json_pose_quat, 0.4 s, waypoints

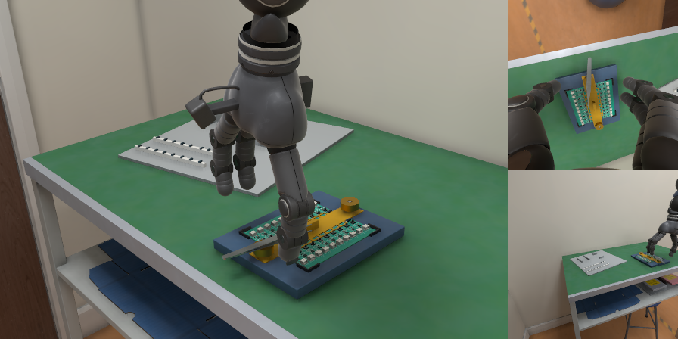R 684 -283 863, 1 20 -98, 6 98 20, 109, tips 0 -69 177, 15 61 178, -15 63 178. Camera 390 -819 1189, 43 80 -41, 87 -50 -5
{"arm": {"position": [0.684, -0.283, 0.863], "rotation": [0.000, -0.030, -0.994, -0.102], "gripper": 0.109, "thumb": [0.000, -0.069, 0.177], "index": [0.015, 0.061, 0.178], "middle": [-0.015, 0.063, 0.178]}}

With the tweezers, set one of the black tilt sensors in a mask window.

{"arm": {"position": [0.678, -0.288, 0.870], "rotation": [0.000, -0.029, -0.986, -0.167], "gripper": 0.080, "thumb": [0.000, -0.056, 0.177], "index": [0.015, 0.043, 0.178], "middle": [-0.015, 0.045, 0.178]}}
